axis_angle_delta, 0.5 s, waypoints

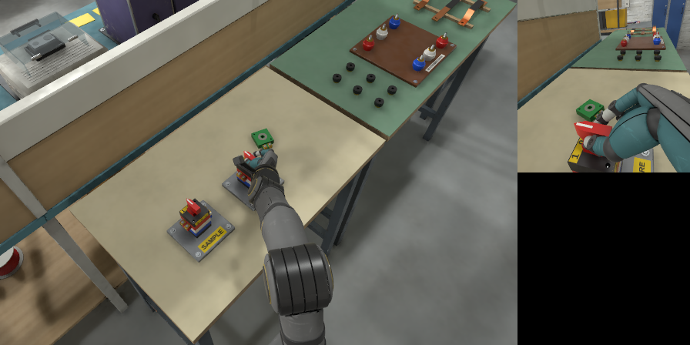R 506 -323 112, 77 -1 -64, -4 -100 -3, 3, tips 15 27 104, 18 47 106, 6 38 53. Base. Camera 62 131 950, 39 -42 -82, -72 -69 1

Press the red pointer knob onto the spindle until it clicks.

position: 0.2 0.1 -0.1; rotation: -0.25 0.16 0.95 0.2; gripper: 0.7; thumb: 0.0 -0.3 0.0; index: 0.1 0.4 0.1; middle: 0.0 0.0 0.0
base: 0.0 0.0 0.0
